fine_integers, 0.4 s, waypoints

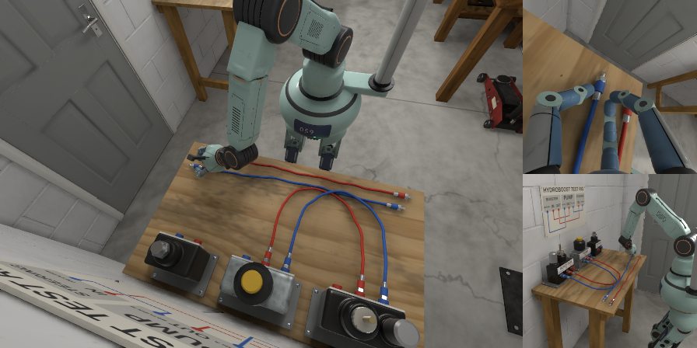R 365 -347 915, -14 -75 -64, -99 8 13, 18, tips 0 -34 146, 7 4 147, -7 4 147. Base. Camera 740 57 1631, -45 -22 -86, -29 95 -8
36456,-34664,91533,16474,-16766,6290,1806,0,-3422,14631,745,385,14694,-739,415,14652,0,0,0

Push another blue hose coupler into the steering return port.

36384,-35105,89333,16619,-16645,6341,1757,0,-3415,14633,697,362,14611,-685,390,14619,-3,-19,-4
